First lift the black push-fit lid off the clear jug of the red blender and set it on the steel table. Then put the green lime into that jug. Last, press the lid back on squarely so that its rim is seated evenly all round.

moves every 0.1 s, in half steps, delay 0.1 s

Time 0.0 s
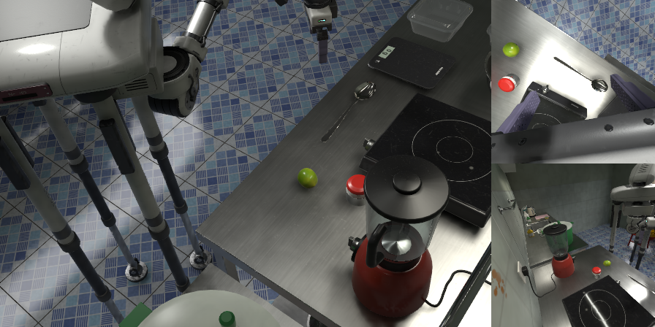C549 R519721532500600500490500599110e460699591

hold
R501496488
R502488468
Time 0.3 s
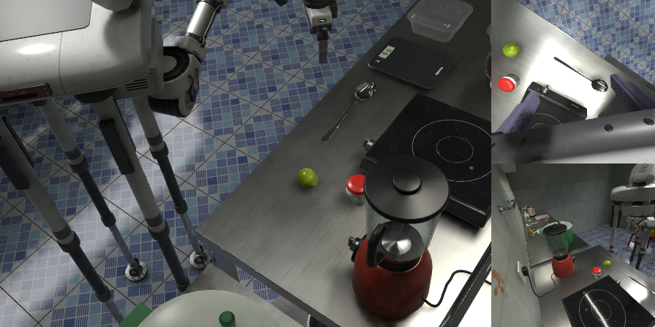C549 R520721531500600500490500599110e460698591

R506482444500502496500
R508476428501504493500
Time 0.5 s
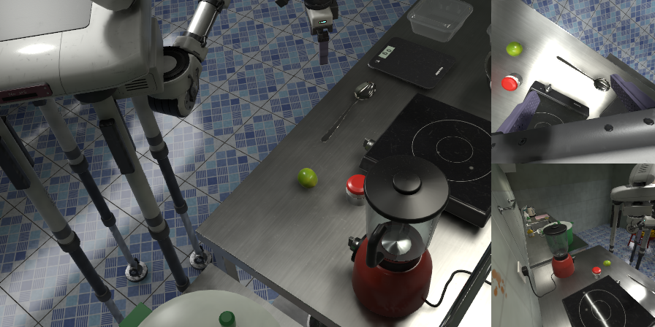C549 R520719526501600500490500599110e463696588

R510472413500508487500
R512468401502512481500
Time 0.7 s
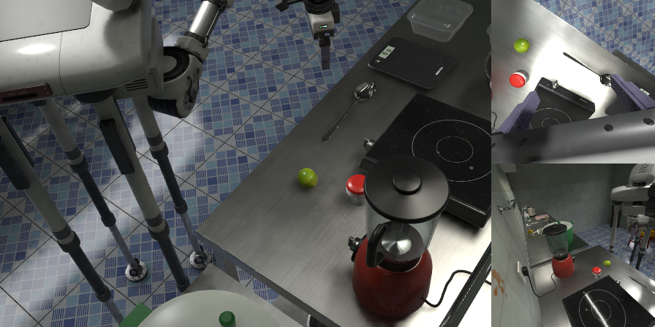C549 R521716515507600500494500600110e467693584

R515466393501516475500
R516462390500518471500e551482445
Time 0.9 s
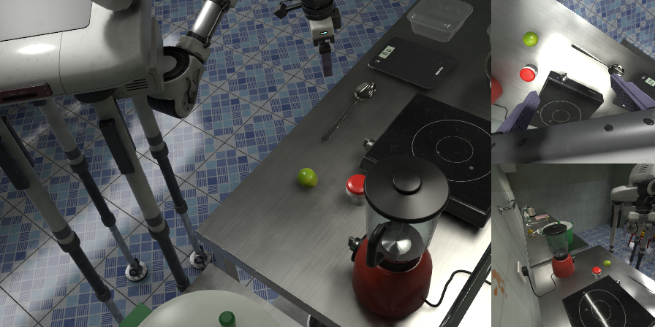C549 R522713507513599501498499600110e471689578

R516462390498518472500e552486442
R515462388498520472500e557494435
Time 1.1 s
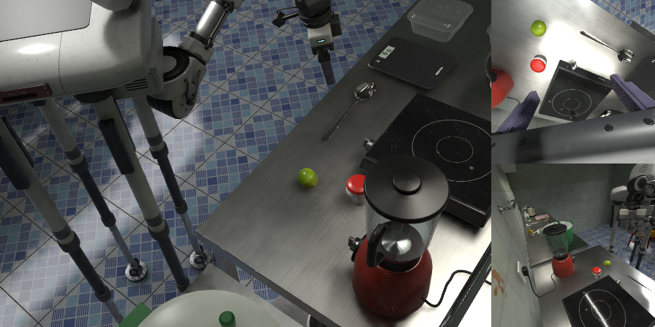C549 R524708493525597499506500600110e476688572

R515462388498520472500e555494429
R515462388497518475500e550492428
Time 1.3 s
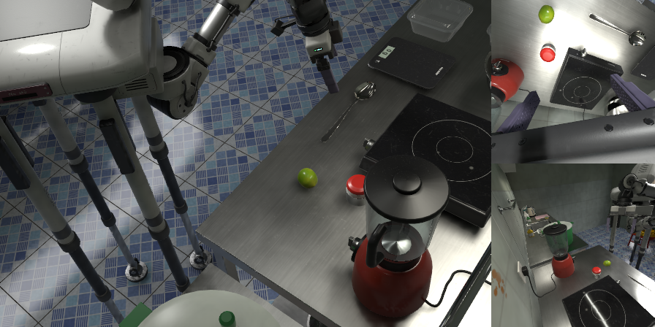C549 R525705484532595497512500599110e482687565

R515462388496518478500e551496420
R513462388494520478487e547500418
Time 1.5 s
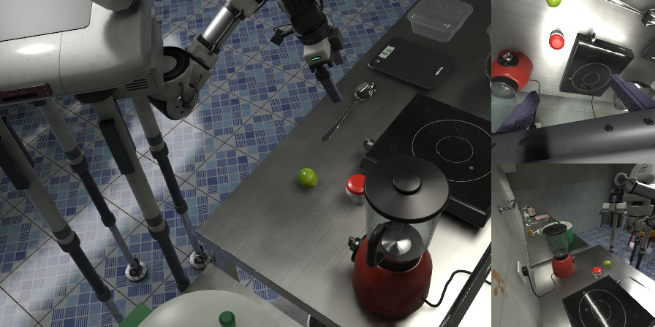C549 R527700469541591492519500598110e487686556

R513462388495520480500e540498417
R513460388495520480475e537500411
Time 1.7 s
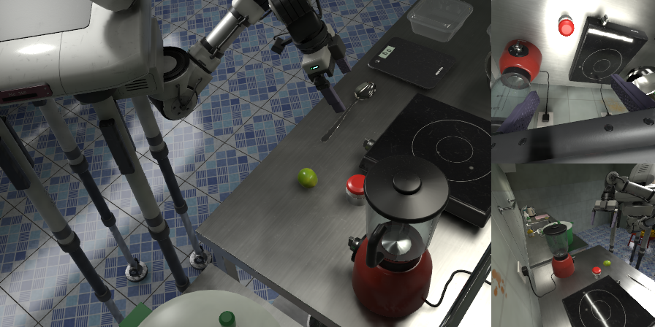C549 R528697461545589489525500597110e491686548

R512460386494518483500e533502407
R510462387495518485462e524502406
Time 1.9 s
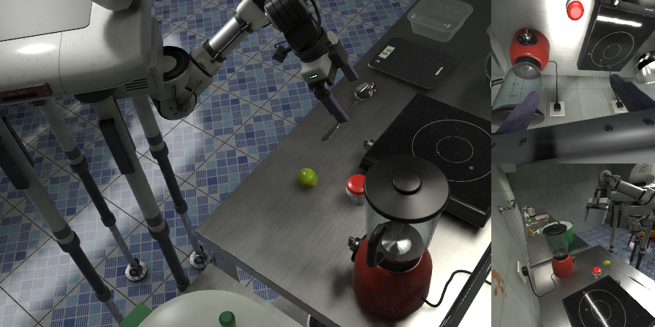C549 R529693449549585484531500595105e495686538

R510462391494518487500e517498405
R509462394496518491500e516506404
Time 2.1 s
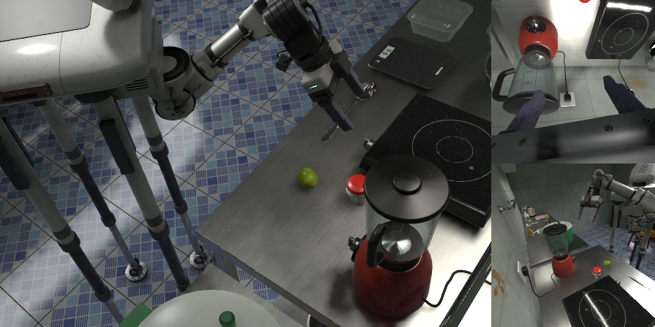C549 R530689437552583479537500593076e497686528

R511466402497514493500e510506404
R508472410498510496500e497498410
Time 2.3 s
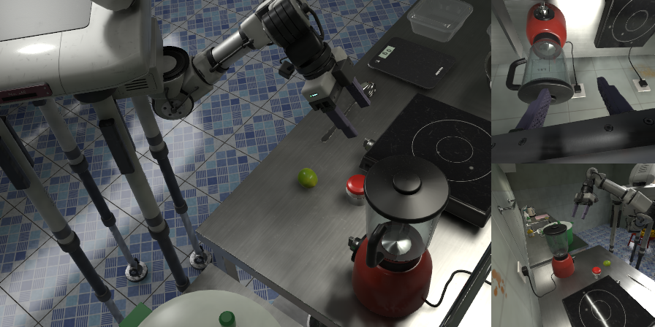C549 R531686427552582476542500591072e498687517

R508474423498506496500e487492422
R506474433499504498500e487500426
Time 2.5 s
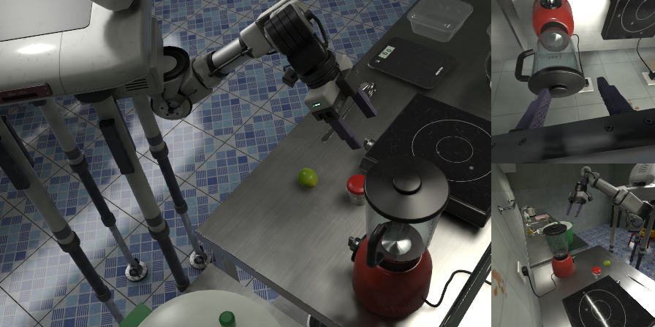C549 R532683418552581474544500590072e497686509

R504480443e490504432
R504486452e488502442
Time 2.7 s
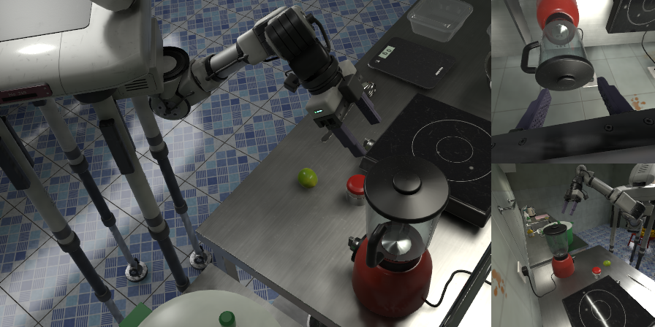C549 R532681412552581474545500589072e495686501

R502490468
hold
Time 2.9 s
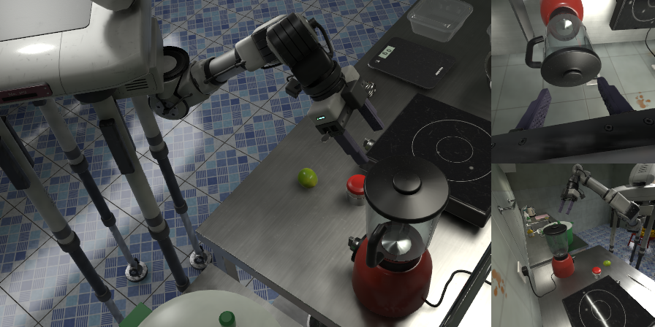C549 R532680408552581474545500589072e494686496

hold
hold
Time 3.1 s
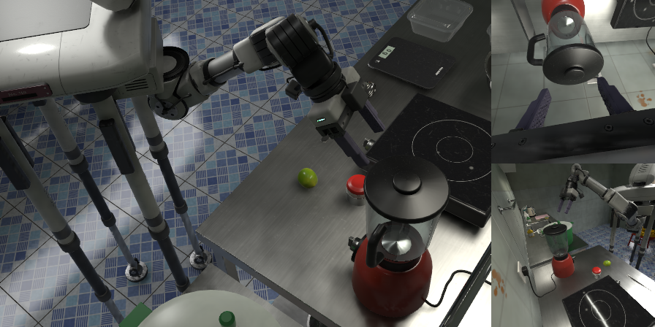C549 R532679408552581474545500589072e494686496

R504502498
R516512492
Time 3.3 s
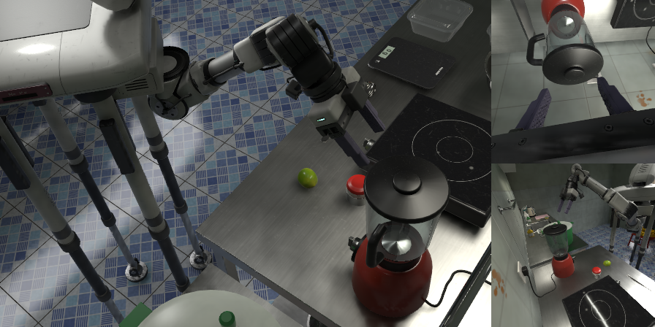C549 R533680408552581474545500589072e494686496

R529524486
R542534477
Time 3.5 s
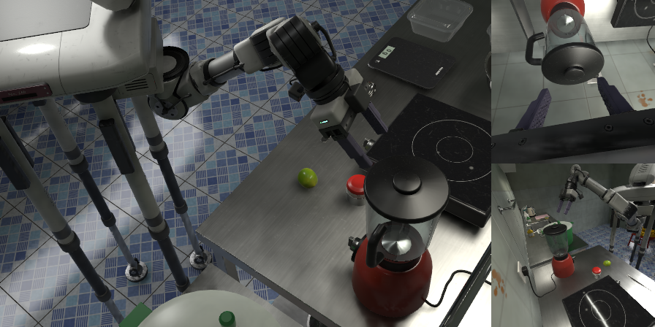C549 R536683406552581474545500589072e494687495

R550538474
R550542474
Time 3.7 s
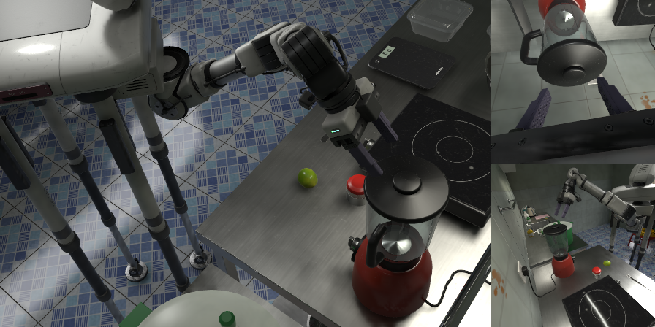C549 R540686404552581474545500589072e495689493

R544542477497502499500
R536538483
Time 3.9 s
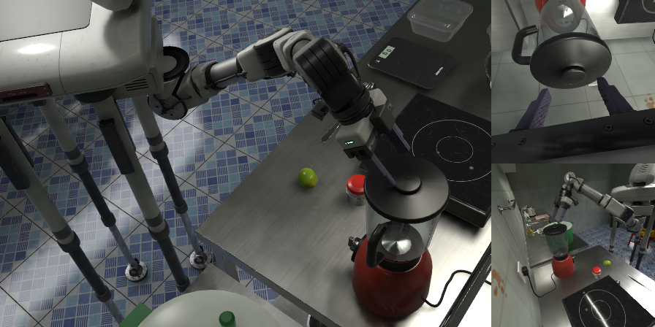C549 R545690401552581473545500589072e496691491

R525534488
R516526492
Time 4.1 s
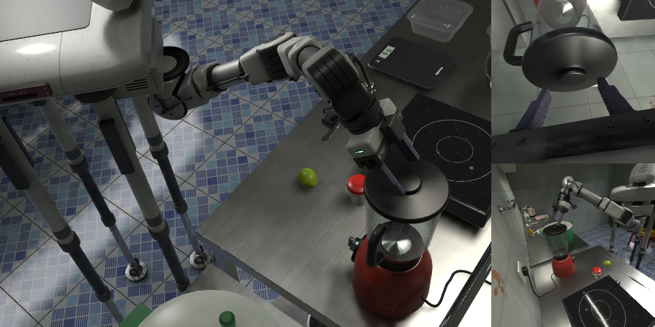C549 R548694400552581473546500589072e497693491

R511520495
R505512497
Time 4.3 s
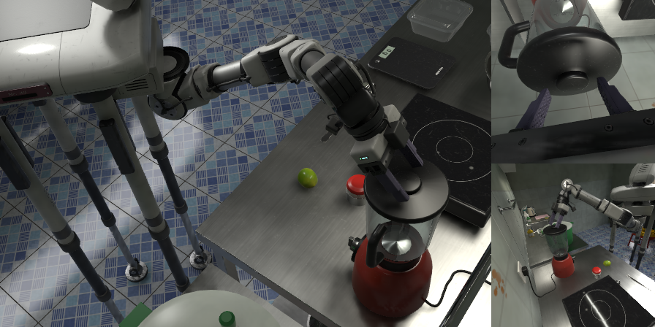C549 R549696399552581473546500589072e498695491

hold
R500500500
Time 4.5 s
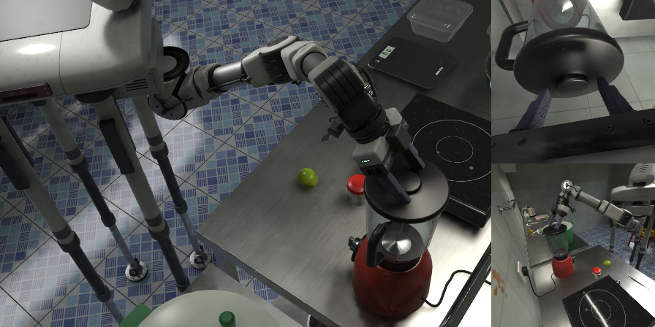C549 R549697399552581473546500589072e498695491

R500500500500500500460
R501500502500500500460
R500500500500500500460
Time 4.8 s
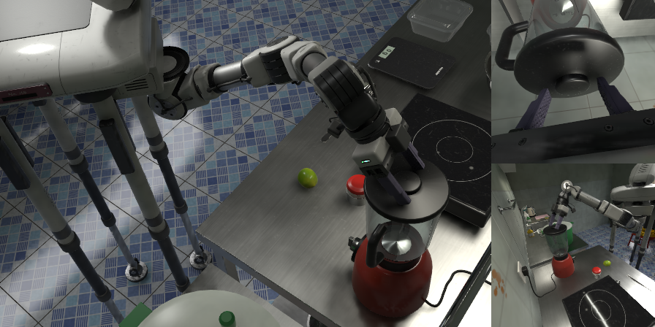C549 R549697399552581473546500589072e498695491

hold
hold
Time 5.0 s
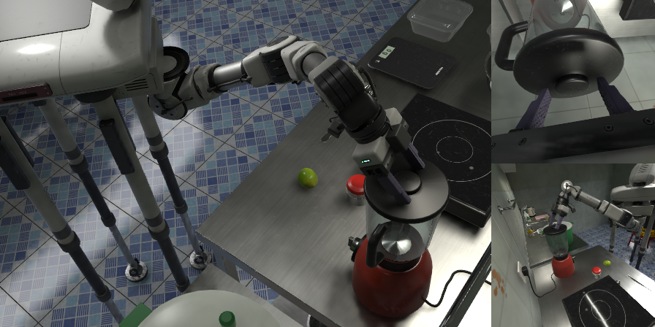C549 R549697399552581473546500589058e498695491

R500500500500500500460
R500500500500500500490
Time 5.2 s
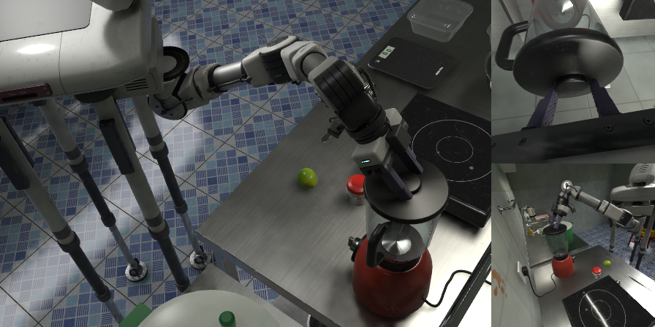C549 R549697399552581473546500589050e498695491

R500500500500500500490
R500500500500500500490
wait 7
R500486500
R498470501
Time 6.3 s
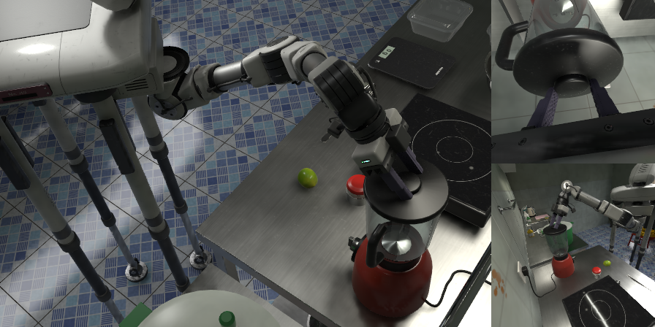C549 R549696399552581473546500589050e498695491

R493454503
R485450505
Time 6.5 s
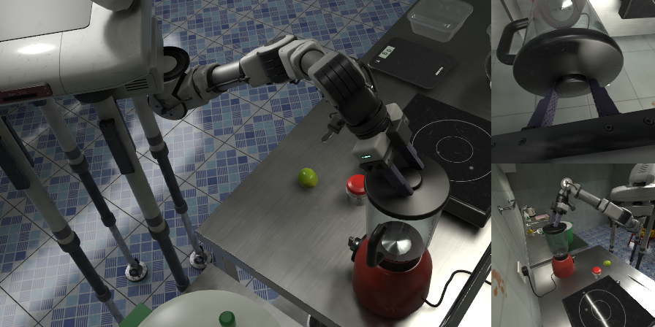C549 R549692399552581473546500589050e496692489

R468458513500498500500
R448472521
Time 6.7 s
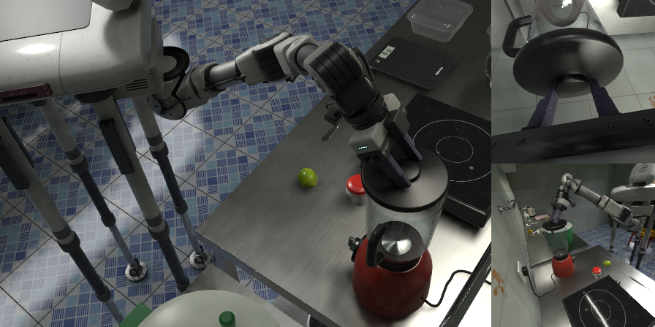C549 R546687400552581473545500589050e494690489

R428482530500496500500e508492536
R415490536500494500500
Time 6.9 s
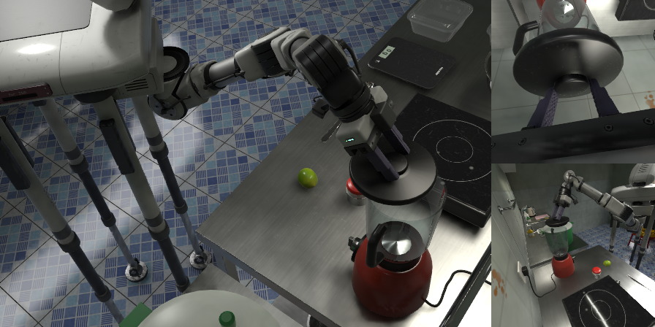C549 R539685403553581473544500590050e495688493

R404502539503492501500
R398516542503490501500
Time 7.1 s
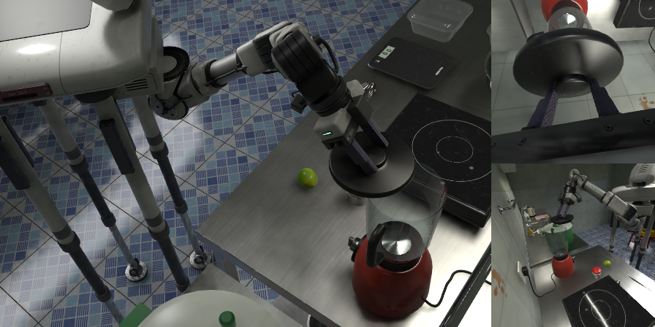C549 R529685407554580475542500591050e496688498

R403538542501490502500
R416560538501490502500
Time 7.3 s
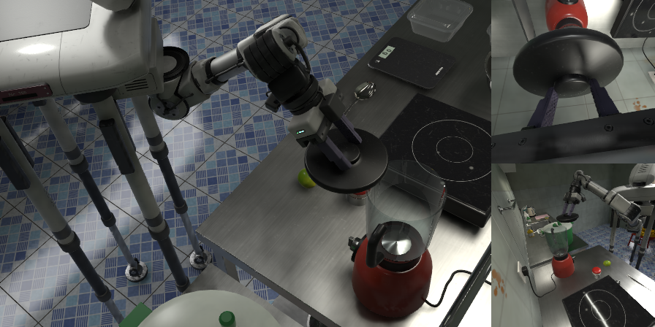C549 R519687412555580477539500592050e497688502

R433584532501488502500e526532527
R449600527501488502500e529542519
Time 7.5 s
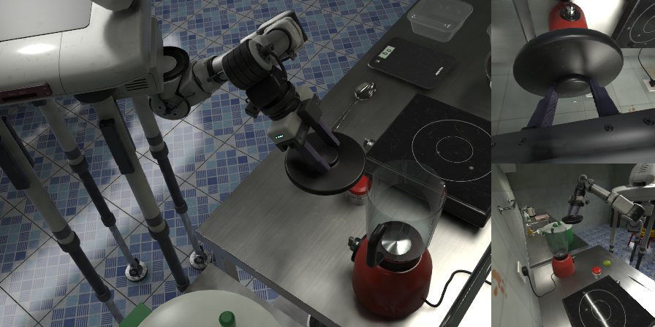C549 R512695415556580479535500594050e499690506

R459610522501488502500
R470614516501488502500
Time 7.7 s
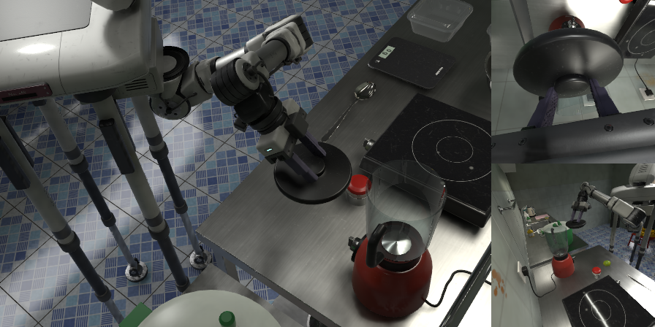C549 R507709418557580482530500595050e502695508

R476616514501490502500
R481616511501490502500
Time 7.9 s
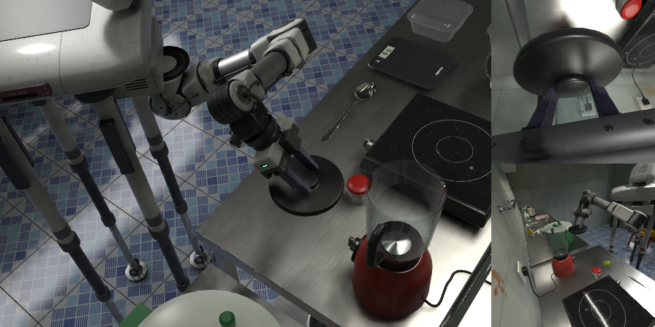C549 R505721419557580484527500596050e504699509

R485616510501488502500e511524510
R488616508501488502500e508518507
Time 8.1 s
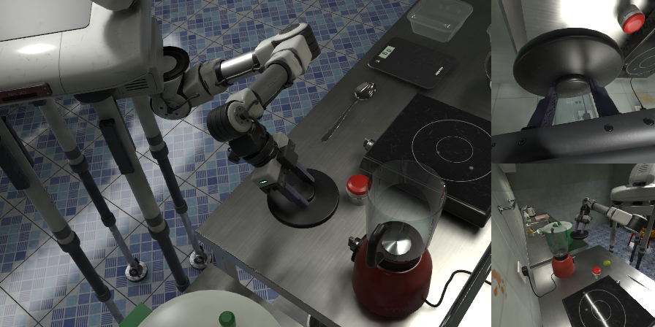C549 R503734420558581487522500598050e506702510

R491616509500490500500e512528501
R495616507500490500500e516542492
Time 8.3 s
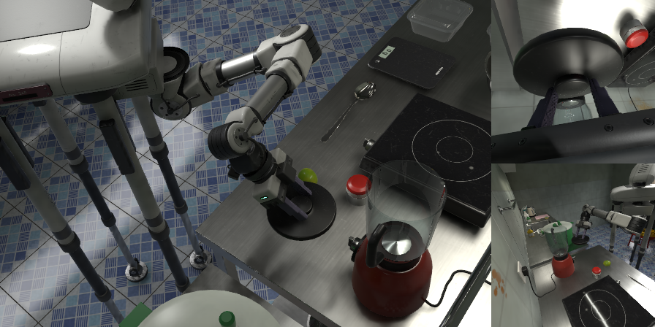C549 R502746421558580489519500598050e507704510

R494610505501490502500e516546488
R493604503501492502500
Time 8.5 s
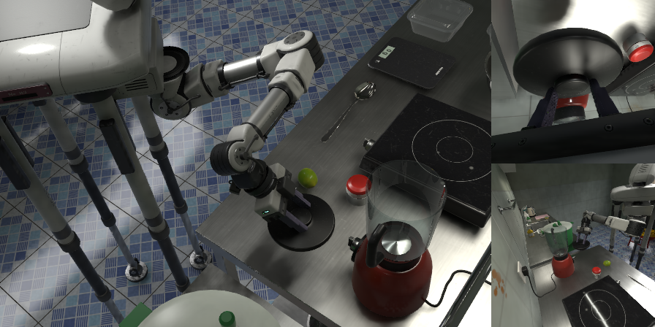C549 R502757422558581491515500599050e508709508

R493594503500494500500
R497584504500496500500
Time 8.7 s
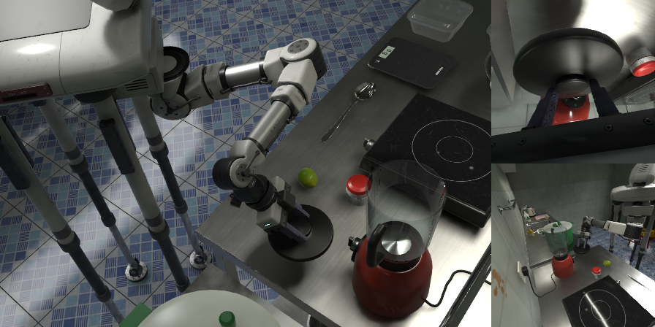C549 R501764422559581492514500599050e509713507

R497572504
R498562501498498501500
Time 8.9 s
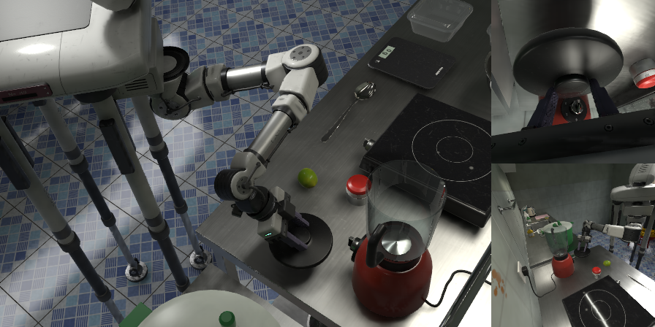C549 R501772422559581493513500599050e510716506

R498550501e506532495
R498542501
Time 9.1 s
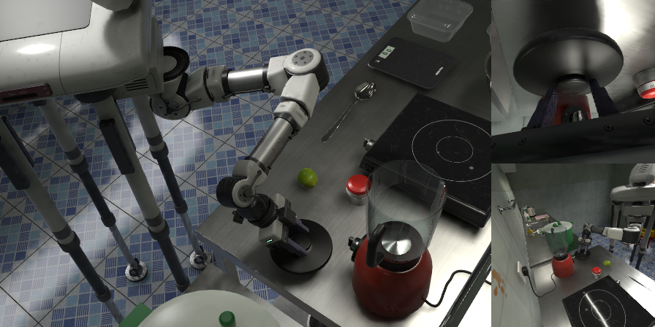C549 R501779422559581493512500599050e511719506

R498530501
R500520500501500502522
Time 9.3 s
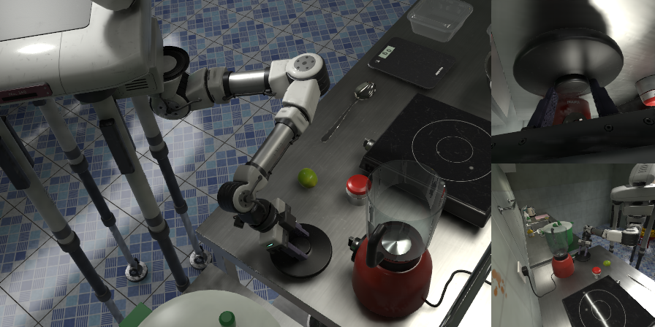C549 R501782422559581493512500599050e511722505

R500510500
hold
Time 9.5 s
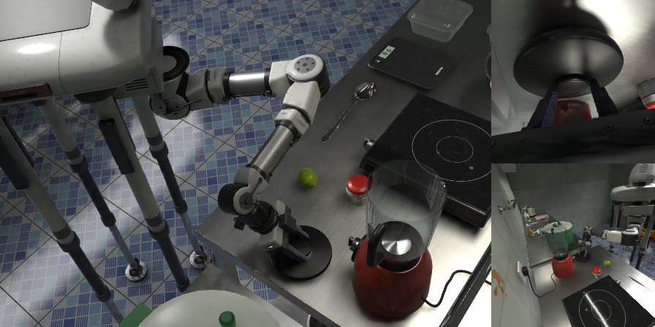C549 R501782422558581493512500599050e511722505

hold
hold
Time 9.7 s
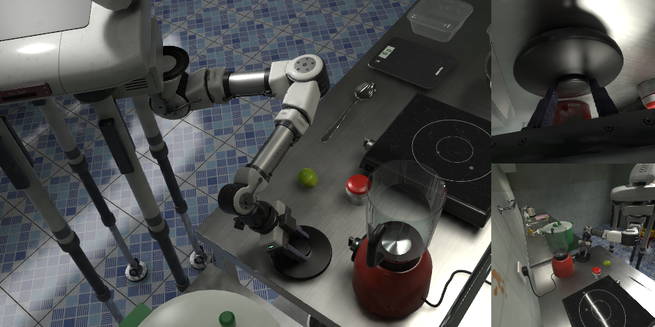C549 R501782422558581493512500599062e511722505

hold
R503504501500500500500
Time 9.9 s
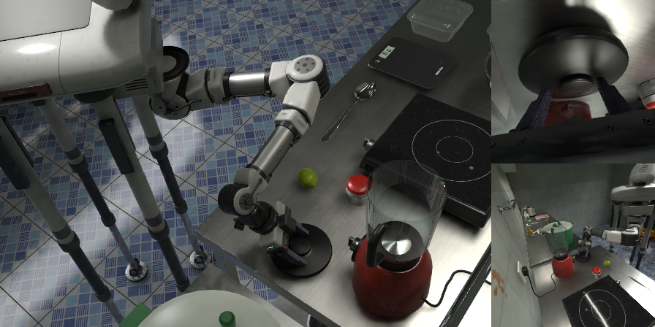C549 R501782422558581493512500599072e511722505

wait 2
R502488504
R503472507
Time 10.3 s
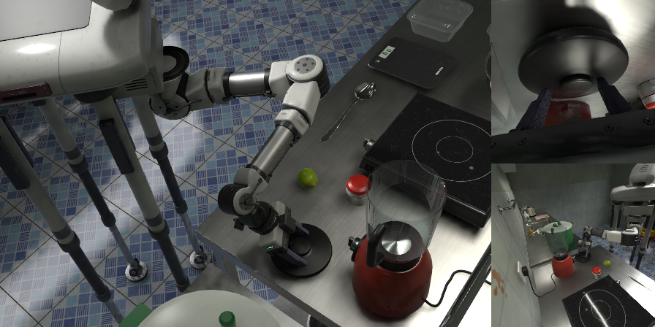C549 R501782422558581493512500599072e511722505

R505456520500504504500
R505452533503510510500
